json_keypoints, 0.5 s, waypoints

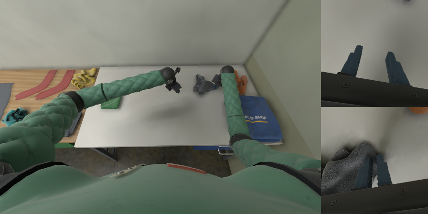R 840 -462 835, 17 -1 -99, -57 -81 -9, 10. L 708 -107 972, 27 -33 -90, -77 -64 0, 44. Base. Head 0 58. Camera 133 -2 1675, 52 0 -85, 0 -100 0
{"right": {"points": [819.7, -460.7, 953.6, 848.8, -449.2, 836.8, 831.5, -473.9, 833.9]}, "left": {"points": [675.3, -67.7, 1080.2, 683.6, -127.4, 971.6, 732.6, -86.3, 971.6]}, "base": [0.0, 0.0, 0.000], "head": [0.001, 1.013]}

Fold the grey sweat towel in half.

{"right": {"points": [823.5, -455.4, 951.6, 851.4, -445.5, 834.6, 836.4, -466.9, 832.1]}, "left": {"points": [675.4, -67.8, 1080.1, 683.7, -127.5, 971.6, 732.7, -86.4, 971.5]}, "head": [0.002, 1.013]}
